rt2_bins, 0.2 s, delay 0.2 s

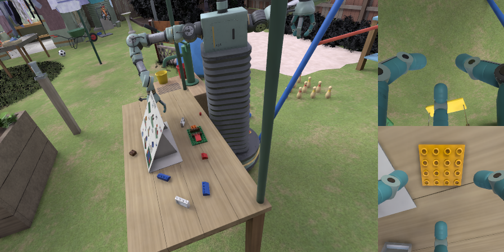R 230 -520 64, -1 0 -100, -86 50 0, 84, tips 0 -50 147, 43 25 146, -43 25 146. L 306 358 469, 0 0 -100, -88 -47 0, 40, tips 0 28 147, 24 -14 147, -24 -14 147. Base. Camera 1417 -140 802, -79 -12 -60, -2 99 -16

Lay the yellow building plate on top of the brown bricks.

0 128 128 115 128 128 128 103 128 128 128 128 128 128 128 128 128 128 128 128 128 128 128 184 128 128 128 128 128 128 128 128 128 128 128 128
